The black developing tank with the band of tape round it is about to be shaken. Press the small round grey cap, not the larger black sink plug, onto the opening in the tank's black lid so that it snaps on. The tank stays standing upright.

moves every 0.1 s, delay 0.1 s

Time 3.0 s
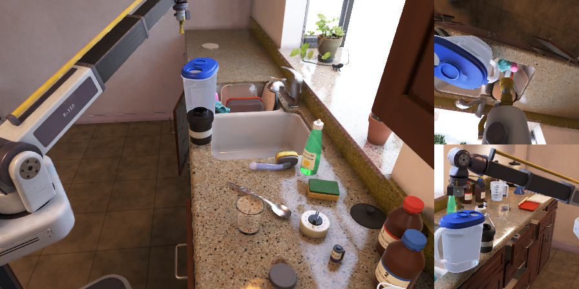C534 R459595608500600500444500583040e449555587

hold
R502501493
R506503483
R512505466
R517507449
R520509436
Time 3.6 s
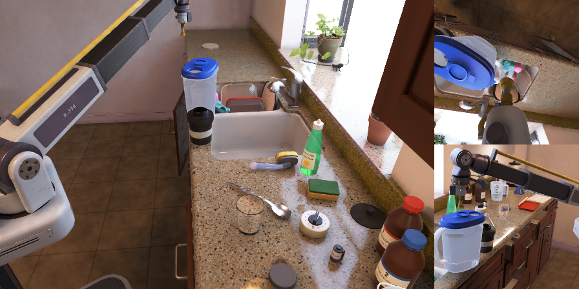C534 R463597597500600500444500583040e452557576

R522510431
R523511431
R524512431
R524512429
R523511430
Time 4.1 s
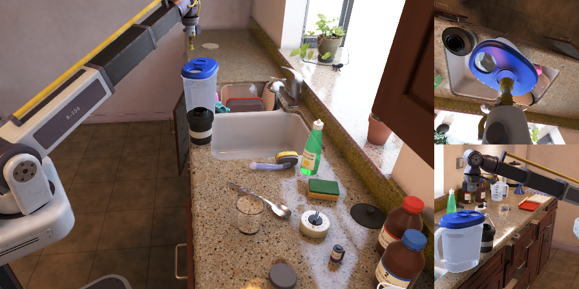C534 R474603562500600500444500583040e461563543

R522512430
R523513431
R523513431
R523513431
R523513430
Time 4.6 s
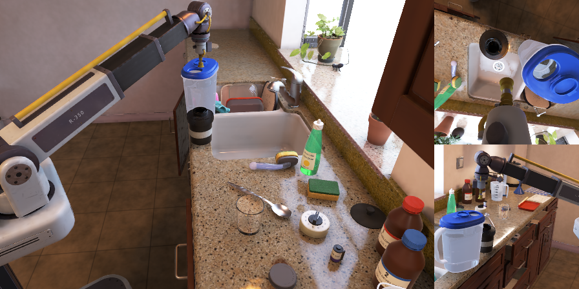C534 R485609528500600500444500583040e469569511

R523514430
R523515431
R523515431
R523515431
R523516432
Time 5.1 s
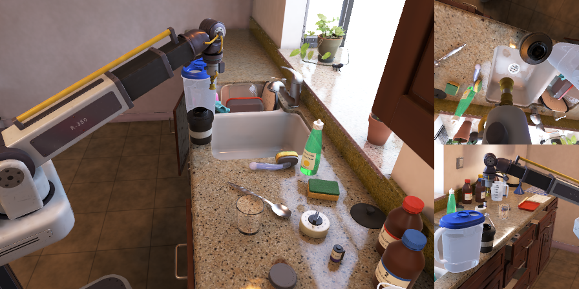C534 R496616493500600500444500583040e477576480

R523517432
R523517432
R522517431
R522518431
R523519432
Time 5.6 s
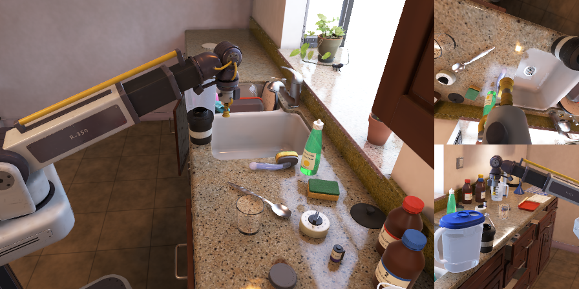C534 R507625459500600500444499583040e485583450

R523519433
R523520432
R522521432
R522522432
R522522433
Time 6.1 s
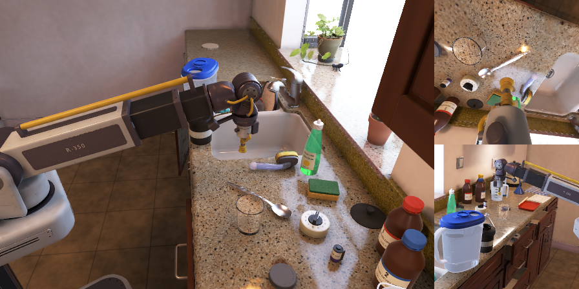C534 R518635425500600501444499583040e494592422

R522524433
R522525434
R522527434
R522528435
R521530437
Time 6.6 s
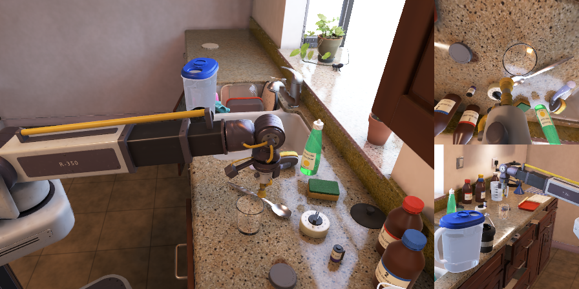C534 R529648392500600500444499583040e504603394

R521531438
R518528446
R515524456
R510517471
R506512482
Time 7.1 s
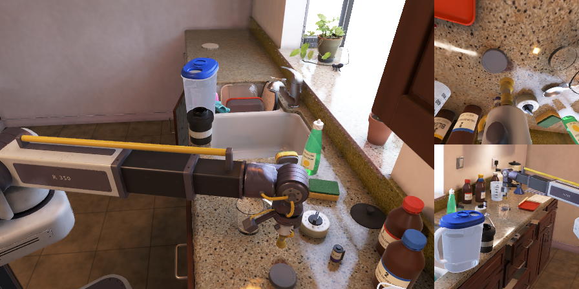C534 R537661367500600500444500583040e512614373

R502506491
R501502496
hold
hold
hold
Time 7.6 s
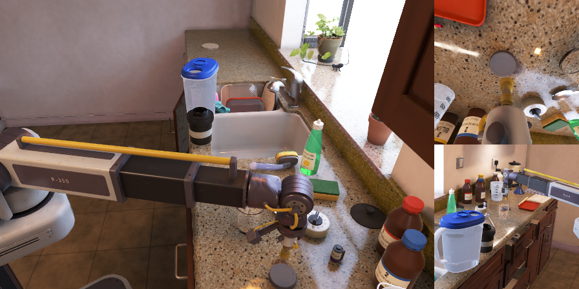C534 R538662365500600500444500583040e513615370

R501513497
R502527494500500500460
R502537493
R501536495
R500527498
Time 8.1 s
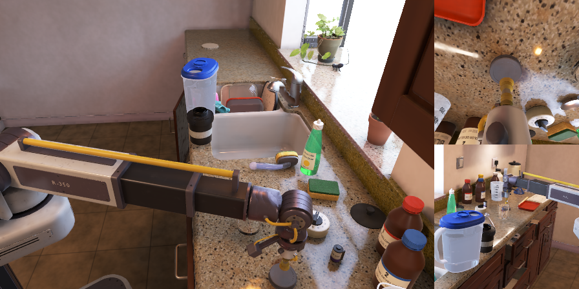C534 R538675363500600500444500583000e514625369

R500517499
R500507500
hold
hold
R500495500
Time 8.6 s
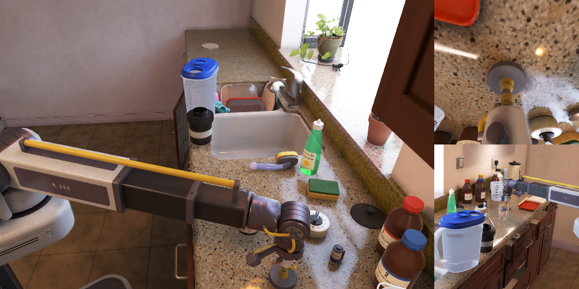C534 R538679362500600500444500583000e514629368

R500485501
R498471503
R497462507
R496463510
R496470511
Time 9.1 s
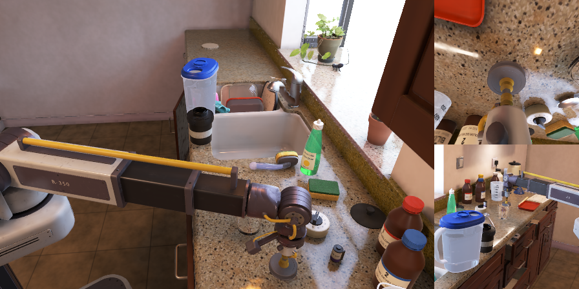C534 R537665365500600500444500583000e513618370

R497483508
R499494503
hold
hold
hold
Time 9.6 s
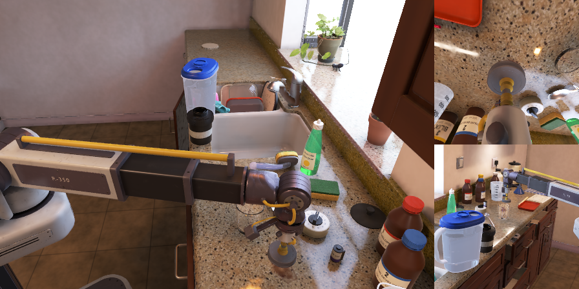C534 R537661367500600500444500583000e512614372

R498492507
R495483515
R490474528
R486470538
R484469547
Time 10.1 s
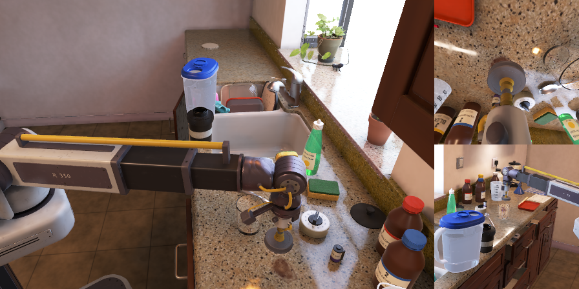C534 R533652376500600500444500583000e509606381

R482472550
R482476551
R481479552
R481480553
R481483554
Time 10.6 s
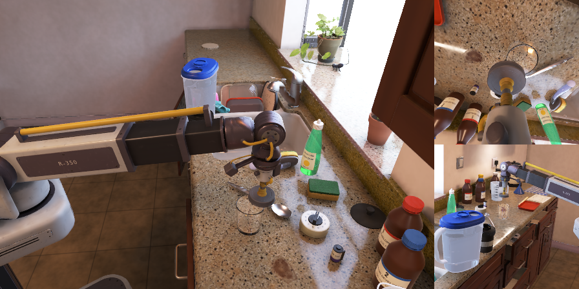C534 R524640402500600500444500583000e500596402

R481484554
R481486554
R480487555
R480488555
R480490555
